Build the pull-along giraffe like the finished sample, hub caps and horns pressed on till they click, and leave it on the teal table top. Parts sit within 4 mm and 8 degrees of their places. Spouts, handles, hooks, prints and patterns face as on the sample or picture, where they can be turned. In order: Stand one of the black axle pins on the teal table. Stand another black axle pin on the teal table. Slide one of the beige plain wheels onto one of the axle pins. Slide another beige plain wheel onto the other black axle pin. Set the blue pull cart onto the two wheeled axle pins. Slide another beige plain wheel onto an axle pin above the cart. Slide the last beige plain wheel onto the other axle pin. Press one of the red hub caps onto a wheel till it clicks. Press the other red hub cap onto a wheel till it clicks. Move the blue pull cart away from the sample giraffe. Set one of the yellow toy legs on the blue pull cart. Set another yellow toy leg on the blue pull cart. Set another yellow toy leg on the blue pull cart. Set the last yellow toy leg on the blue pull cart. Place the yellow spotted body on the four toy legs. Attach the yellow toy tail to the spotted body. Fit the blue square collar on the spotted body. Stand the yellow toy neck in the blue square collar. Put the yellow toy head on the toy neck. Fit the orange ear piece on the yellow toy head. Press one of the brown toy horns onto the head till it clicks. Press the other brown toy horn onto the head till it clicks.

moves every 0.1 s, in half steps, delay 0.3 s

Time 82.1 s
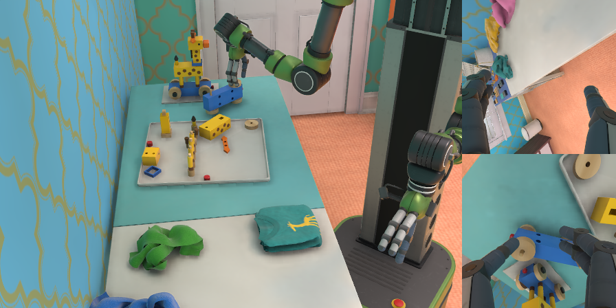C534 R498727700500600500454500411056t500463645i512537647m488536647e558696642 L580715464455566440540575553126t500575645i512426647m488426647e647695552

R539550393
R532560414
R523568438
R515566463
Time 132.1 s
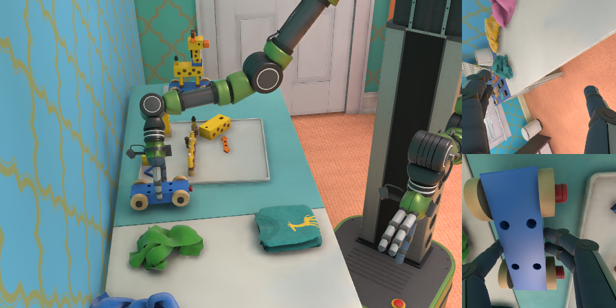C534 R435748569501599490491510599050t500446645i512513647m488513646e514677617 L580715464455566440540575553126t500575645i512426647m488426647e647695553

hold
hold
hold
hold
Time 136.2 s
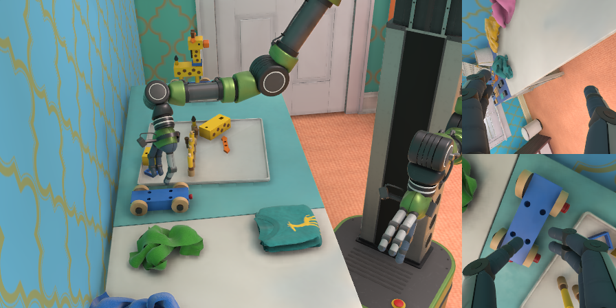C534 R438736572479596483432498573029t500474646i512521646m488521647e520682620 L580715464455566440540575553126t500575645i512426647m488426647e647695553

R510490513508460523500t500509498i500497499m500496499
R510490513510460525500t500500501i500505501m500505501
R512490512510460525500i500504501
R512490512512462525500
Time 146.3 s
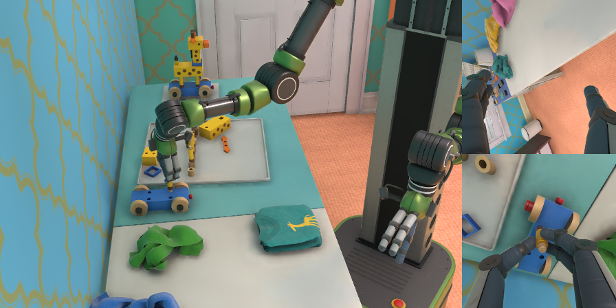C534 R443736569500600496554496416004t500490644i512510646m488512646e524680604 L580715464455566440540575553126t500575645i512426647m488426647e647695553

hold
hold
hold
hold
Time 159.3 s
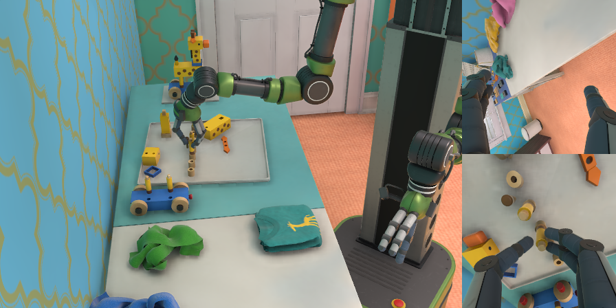C534 R454740622500600499594500466013t500485645i512515646m488515646e555696632 L580715464455566440540575553126t500575645i512426647m488426647e647695553

Rt500501500i500501500m500499500
Rt500505498i500497499m500497499
Rt500509495i500493497m500493497
Rt500512494i500490496m500491496
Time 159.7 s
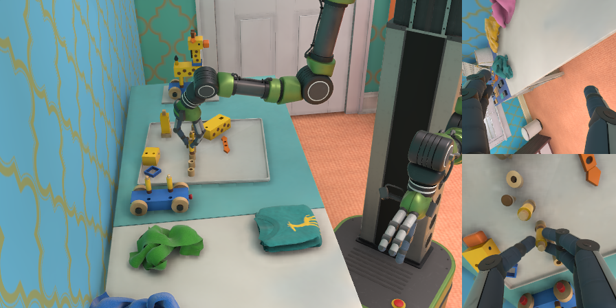C534 R454740622500600499594500466008t500488646i512513647m488512647e555696632 L580715464455566440540575553126t500575645i512426647m488426647e647695553

Rt500510495m500491496
R502496502i500490496m500491496
R502486502
R502472502
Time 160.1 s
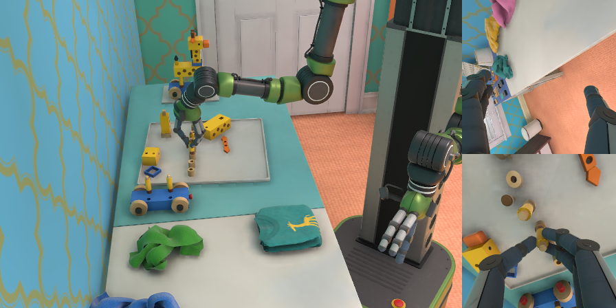C534 R454740622500600499594500466005t500490644i512512646m488511646e555696632 L580715464455566440540575553126t500575645i512426647m488426647e647695553

R505458495
R510450488
R522448470
R533450453
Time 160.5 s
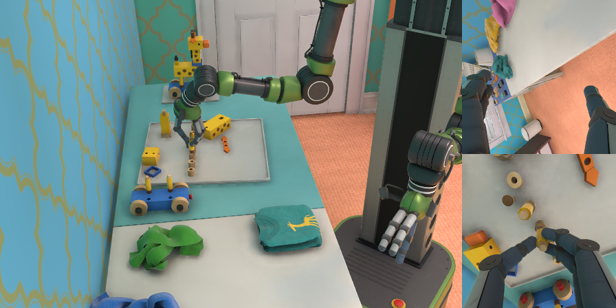C534 R455738622500600499594500466004t500490644i512512646m488511646e555696631 L580715464455566440540575553126t500575645i512426647m488426647e647695553

R540454429
R542460413
R536466400
R526472393
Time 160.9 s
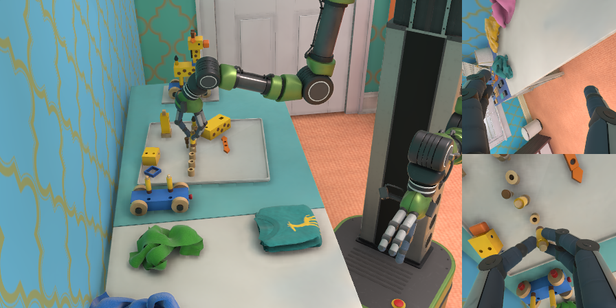C534 R458729616500600499594500466004t500490644i512512646m488511646e556696630 L580715464455566440540575553126t500575645i512426647m488426647e647695553

R512480393
R500486395
R487492399
R475496403
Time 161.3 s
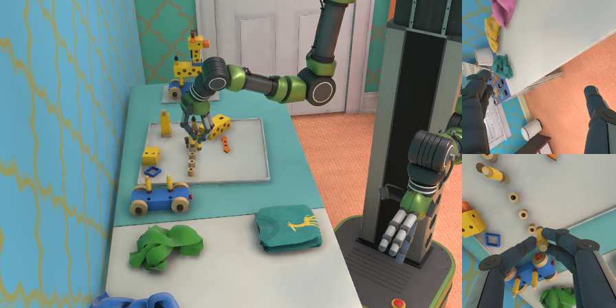C534 R464723598500600500594500466004t500490644i512512646m488511646e554696626 L580715464455566440540575553126t500575645i512426647m488426647e647695553

R461502405
R450508406500500500500
R436514412
R430520422
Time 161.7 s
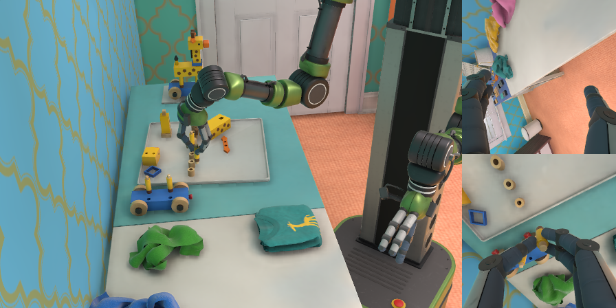C534 R460723579500600500594500466004t500490644i512512646m488511646e545693618 L580715464455566440540575553126t500575645i512426647m488426647e647695553

R434526437
R445532454
R466532475
R482528489
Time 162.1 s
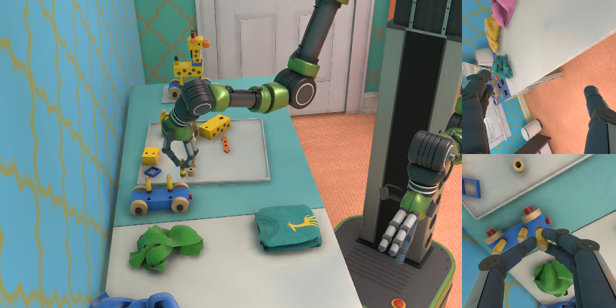C534 R448726564500600500594500466004t500490644i512512646m488511646e534686608 L580715464455566440540575553126t500575645i512426647m488426647e647695553

R495522497
R498514500
hold
hold
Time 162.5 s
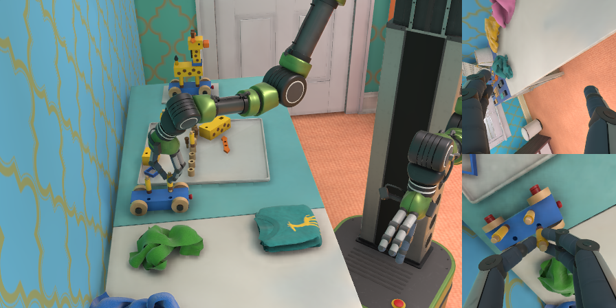C534 R443731561500600500594500466004t500490644i512512646m488511646e530683605 L580715464455566440540575553126t500575645i512426647m488426647e647695553

hold
hold
R500504500497500494500
R496510501497500490500
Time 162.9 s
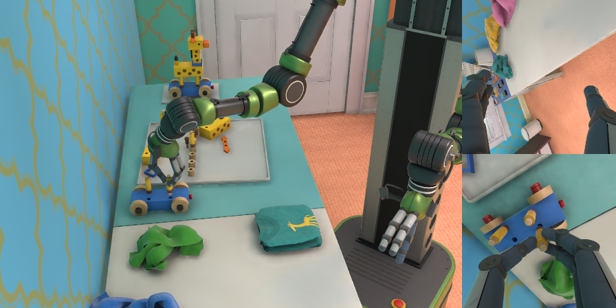C534 R443733560500600500594500466004t500490644i512512646m488511646e530683605 L580715464455566440540575553126t500575645i512426647m488426647e647695553

R496512501
R498512502t500509497i500489496
R502512502
R502510502
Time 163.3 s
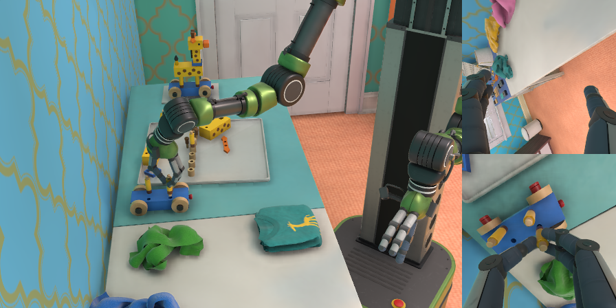C534 R443734560504600499594496466004t500490644i512512646m488511646e528682605 L580715464455566440540575553126t500575645i512426647m488426647e647695553

R502512502
R502516502
R502520500
R502520500
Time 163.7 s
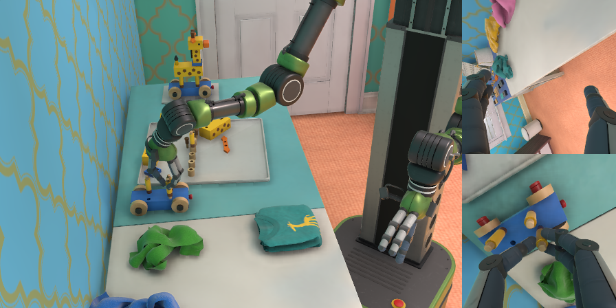C534 R442737561504600498594496466004t500490644i512511646m488511645e528682605 L580715464455566440540575553126t500575645i512426647m488426647e647695553

R504518499
R504514501
hold
hold
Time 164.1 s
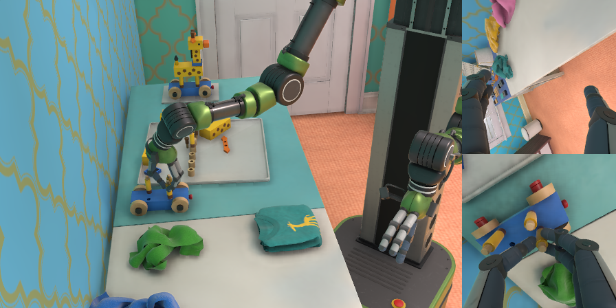C534 R442738560504600498594496466004t500490644i512511646m488510645e527682605 L580715464455566440540575553126t500575645i512426647m488426647e647695553

R504504501
R504498501t500507497i500493497m500495498
R502496502t500502499i500498499m500498499
R502496502t500499500i500501500m500501500
Rt500498500i500502500m500502500
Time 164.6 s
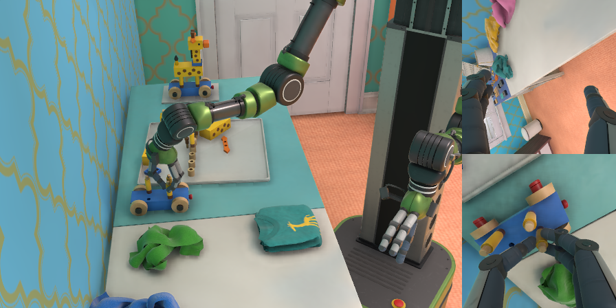C534 R442738560504600498594496466004t500489645i512511645m488510645e528682605 L580715464455566440540575553126t500575645i512426647m488426647e647695553

R502494502t500497500i500503500m500503500
R502484502t500496500i500504500m500504500
R502472502t500492500i500508500m500509500
R502456502i500506501m500508501
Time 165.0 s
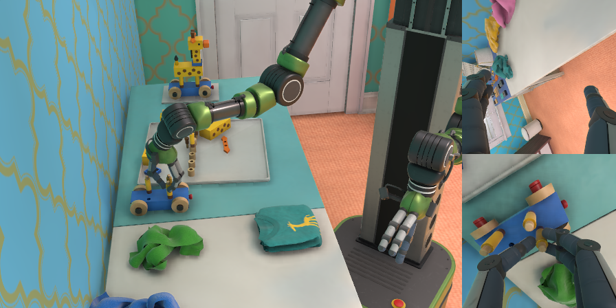C534 R443738560504600498594496466009t500487645i512513646m488513645e528682605 L580715464455566440540575553126t500575645i512426647m488426647e647695553

R503448504t500495501m500505501
R504448512
R506454527
R510460555
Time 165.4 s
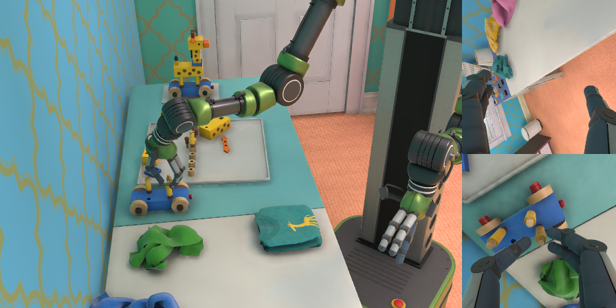C534 R443732561504600498594496466024t500479645i512520646m488521646e528682605 L580715464455566440540575553126t500575645i512426647m488426647e647695553

R514466583
R518474607500500502500
R520480618
R521486624500500502500
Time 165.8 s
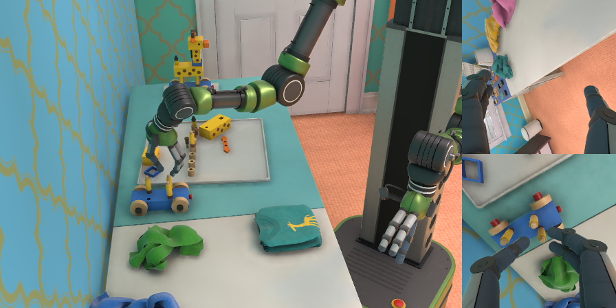C534 R444725568504600498594496466025t500478646i512520647m488521646e530685609 L580715464455566440540575553126t500575645i512426647m488426647e647695553

R521490626502500502500
R523496626502500502500
R523498626
R523500626502500502500
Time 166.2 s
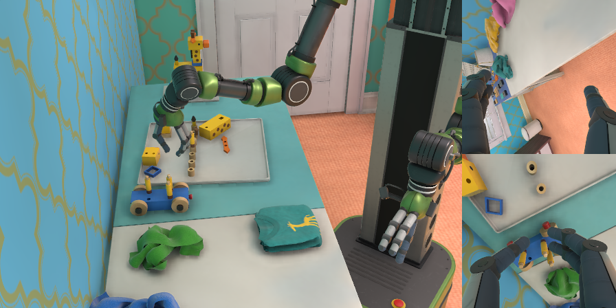C534 R447722589503600498594497466025t500478646i512520647m488521646e537690619 L580715464455566440540575553126t500575645i512426647m488426647e647695553

R521504626503500504500
R521510624
R520514618
R519520600500500502500
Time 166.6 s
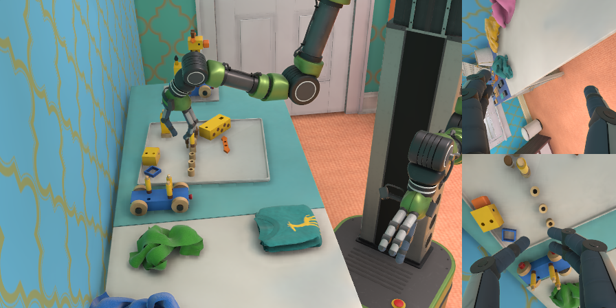C534 R451723614501600499594499466025t500478646i512520647m488521646e545694628 L580715464455566440540575553126t500575645i512426647m488426647e647695553

R516524579
R509528549
R506530525
R503522510
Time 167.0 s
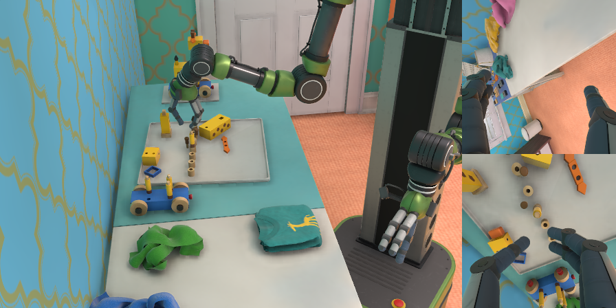C534 R453726630500600499594499466025t500478646i512520647m488521646e552695632 L580715464455566440540575553126t500575645i512426647m488426647e647695553

hold
R502502502
hold
hold
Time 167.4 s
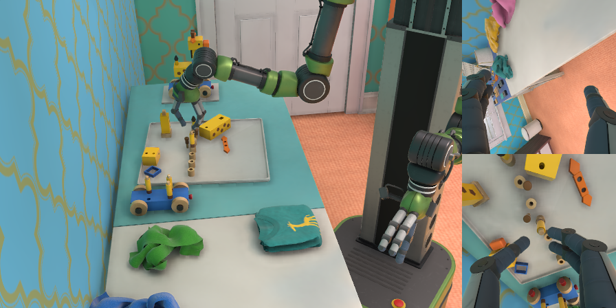C534 R454730633500600499594499466025t500478646i512520647m488521646e554696633 L580715464455566440540575553126t500575645i512426647m488426647e647695553

R502506502500502502500
R502514502502502502500
R502524502
R502530500
R502536500
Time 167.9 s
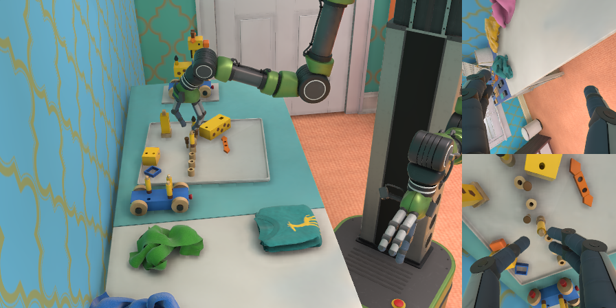C534 R454731633500600500594500465025t500478646i512520647m488521646e554696633 L580715464455566440540575553126t500575645i512426647m488426647e647695553

R502540500t500505500i500496500m500497500
R502534502t500506500i500495500m500496500
R502524502t500506500i500495500m500496500
Rt500506500i500495500m500496500
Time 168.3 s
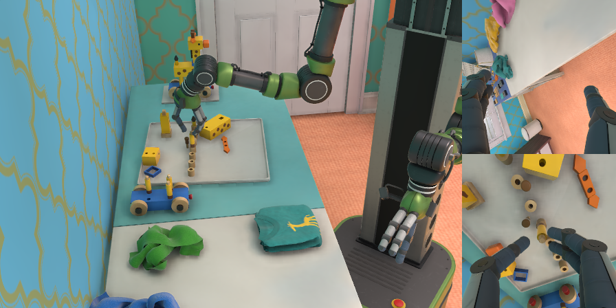C534 R454737633500600501594500465024t500479646i512520647m488521646e555696633 L580715464455566440540575553126t500575645i512426647m488426647e647695553

Rt500506500i500495500m500496500
Rt500506500i500495500m500496500
R502498500t500506500i500495500m500496500
Rt500502499i500499499m500499500
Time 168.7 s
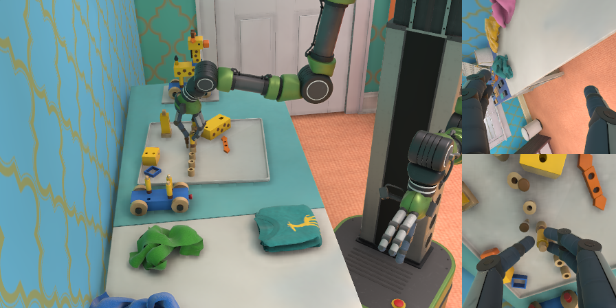C534 R454741633500600500594500465010t500487646i512514647m488516646e556696633 L580715464455566440540575553126t500575645i512426647m488426647e647695553

Rt500506497i500496498m500496498
Rt500510494i500492496m500492496
Rt500513494i500490496m500490496
hold
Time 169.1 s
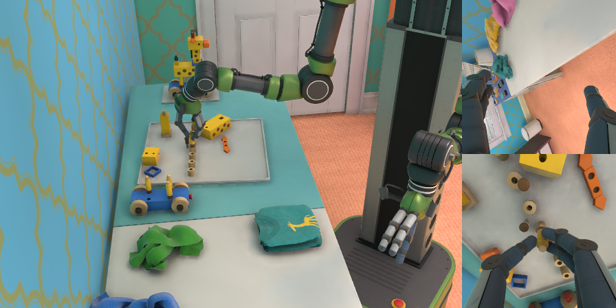C534 R454740633500600501594500465006t500490646i512512647m488515646e556696633 L580715464455566440540575553126t500575645i512426647m488426647e647695553

Rt500511495m500489496
Ri500493497
R502496502
R502484502
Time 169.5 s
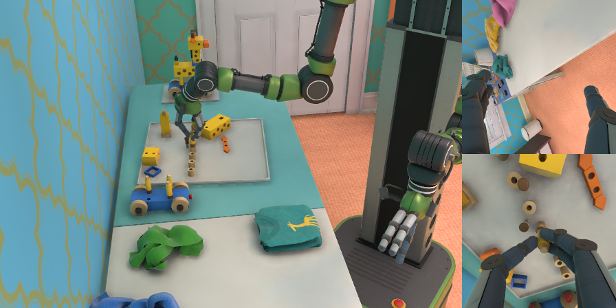C534 R454741633500600500594500465003t500491645i512509646m488515646e556696633 L580715464455566440540575553126t500575645i512426647m488426647e647695553

R502472500
R499466492
R493468481498498500500
R485472456
R477476429498496498500
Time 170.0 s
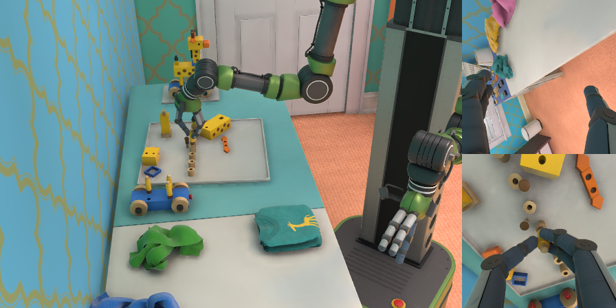C534 R454736632499600500594501465003t500491645i512509646m488515646e556696633 L580715464455566440540575553126t500575645i512426647m488426647e647695553

R471476403
R469472385
R469468375498500498500
R473466373498502498500
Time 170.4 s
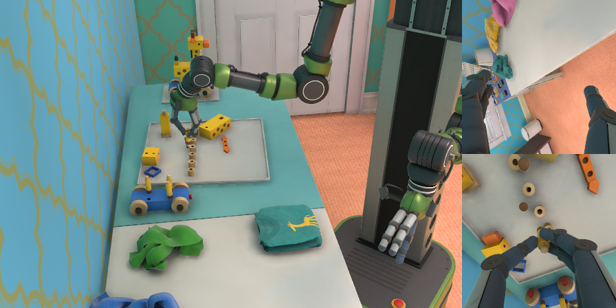C534 R449732620500600500594500467003t500491645i512509646m488515646e550695631 L580715464455566440540575553126t500575645i512426647m488426647e647695553

R473466373
R473464373500504498500
R471464373
R467464375500504500500
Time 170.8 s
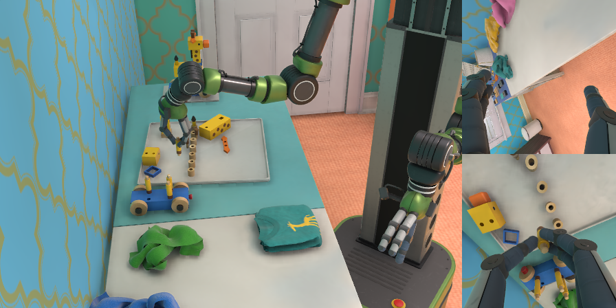C534 R445728600501600499594499466003t500491645i512509646m488515646e540692623 L580715464455566440540575553126t500575645i512426647m488426647e647695553

R459470377
R452480382502502502500
R448498395
R447518415501498504500
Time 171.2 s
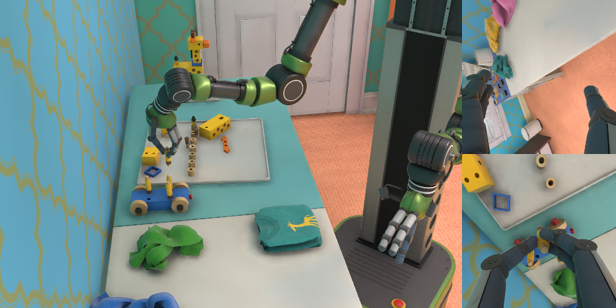C534 R439722578502600500593498464003t500491645i512509646m488515646e528685612 L580715464455566440540575553126t500575645i512426647m488426647e647695553

R455540440
R468554464t500510496i500494498m500488495
R483550484
R493538495
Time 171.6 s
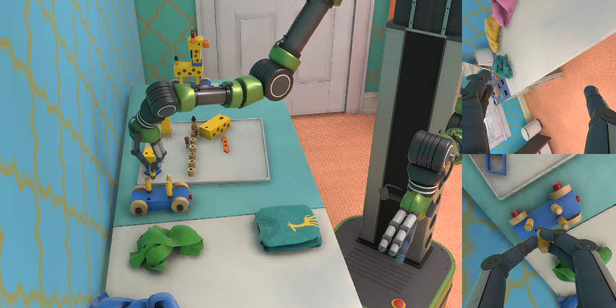C534 R429724562501600501594500465003t500491645i512509646m488515646e518675601 L580715464455566440540575553126t500575645i512426647m488426647e647695553

R500524500
R502514500500500502500
R502508502
hold
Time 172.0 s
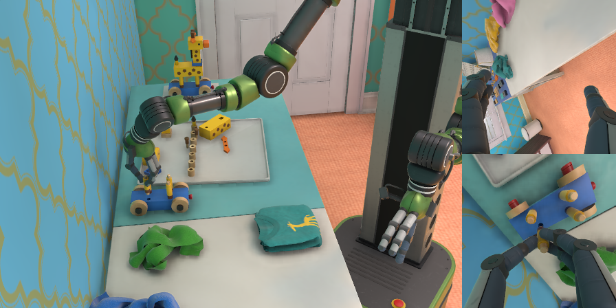C534 R427732559500600500594500465003t500491645i512509646m488514646e516672600 L580715464455566440540575553126t500575645i512426647m488426647e647695553

hold
hold
R500500502498500498500
R500504502495500495500
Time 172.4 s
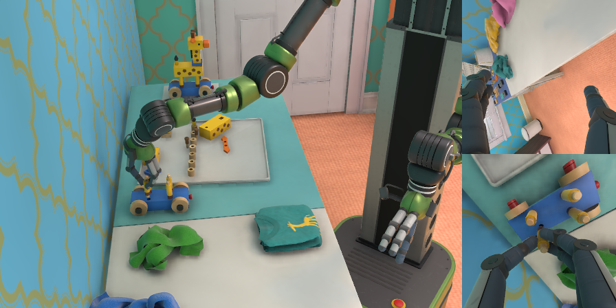C534 R427734559500600501594501465003t500491645i512509646m488514646e516672600 L580715464455566440540575553126t500575645i512426647m488426647e647695553

R501508504
R501510504
R502510502
R502508500498500500500
R502510500
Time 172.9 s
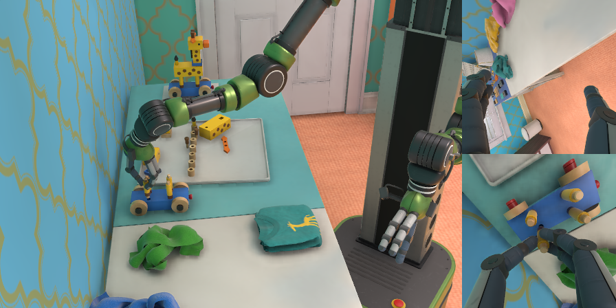C534 R426735560502600499594498465003t500491645i512509646m488514646e515672600 L580715464455566440540575553126t500575645i512426647m488426647e647695553

R502514502
R502518502
R502520502
hold
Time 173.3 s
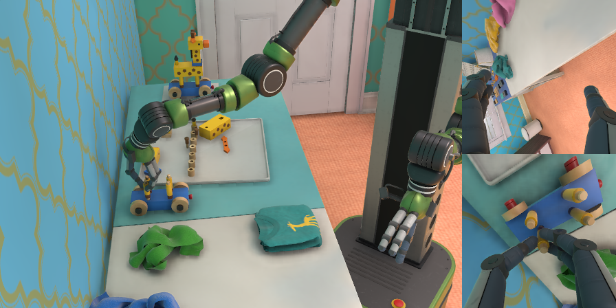C534 R426737559502600498594497465003t500491645i512509646m488514646e515671600 L580715464455566440540575553126t500575645i512426647m488426647e647695553

hold
hold
R504508501
hold
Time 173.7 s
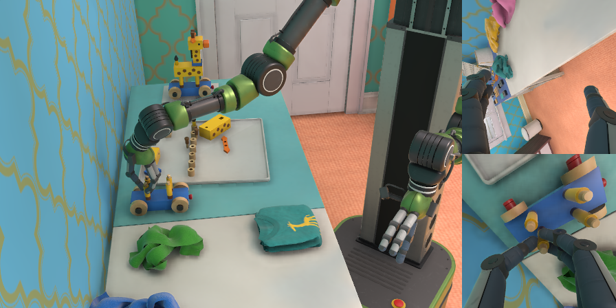C534 R426738559502600498594497465003t500491645i512509645m488514646e514671600 L581715464455566440540575553126t500575645i512426647m488426647e647695553

Rt500512495i500494498m500486495
R507508503499500504500t500513493i500493497m500485494
R507510505497500507500t500514493
R509510505497500507500
R507508503t500513494
hold
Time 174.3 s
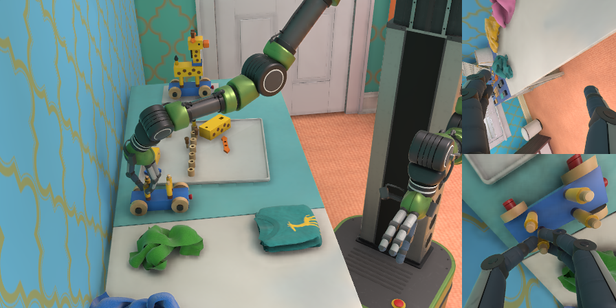C534 R426739560499600497594499465002t500492644i512508645m488514645e516672601 L580715464455566440540575553126t500575645i512426647m488426647e647695553

hold
R504502501
R504496501t500510495i500495498m500488495
R504496501t500503499i500498500m500496499
R504494501t500499500i500501500m500501500
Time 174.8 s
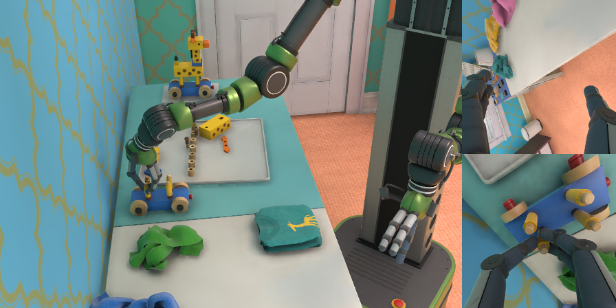C534 R427739560498600496594500465002t500492644i512508645m488514645e517674601 L580715464455566440540575553126t500575645i512426647m488426647e647695553

Rt500498500i500502500m500502500
R502494502t500497500i500504500m500503500
R502482502t500497500i500505500m500503500
R502468500t500490500i500511501m500508500
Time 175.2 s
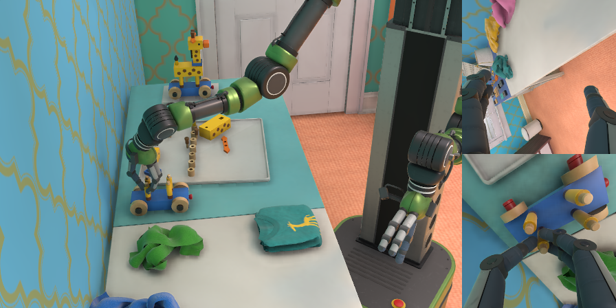C534 R427738560499600496594500465006t500489645i512509645m488516646e517674602 L580715464455566440540575553126t500575645i512426647m488426647e647695553

R502452500m500506501
R503444504t500494501i500505501m500503501
R509444519t500490500i500510500m500509500
R518452540498502500500t500483500i500517500m500516500
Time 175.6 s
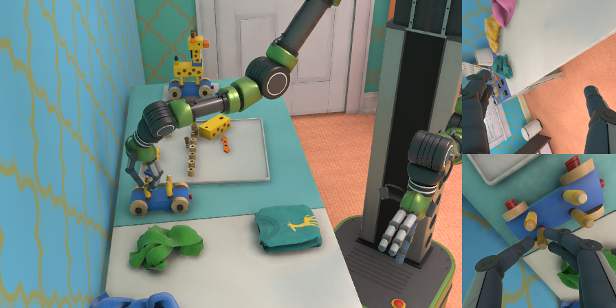C534 R427733560498600496594500465024t500480645i512519646m488523646e518674602 L580715464455566440540575553126t500575645i512426647m488426647e647695553

R533462570496504501500t500481500i500519500m500517500
R544470594494508503500m500510500
R552478616492510503500
R557484625490510503500
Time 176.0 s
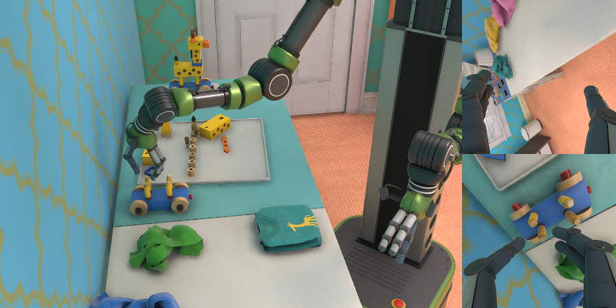C534 R430725567498600495593500463057t500463645i512536647m488538647e521678606 L580715464455566440540575553126t500575645i512426647m488426647e647695553

R558488629490510503500m500501500
R558492629490512503500
R558496629493512505500
R558500629493512505500
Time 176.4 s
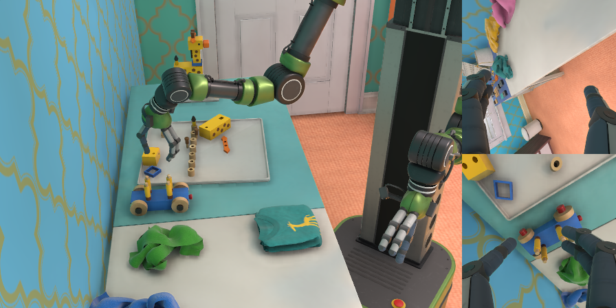C534 R438722586495599490591500458064t500459645i512540646m488540647e534688618 L580715464455566440540575553126t500575645i512426647m488426647e647695553

R560502629493510505500
R558504629490510503500
R558508629490512503500
R557510627491512505500
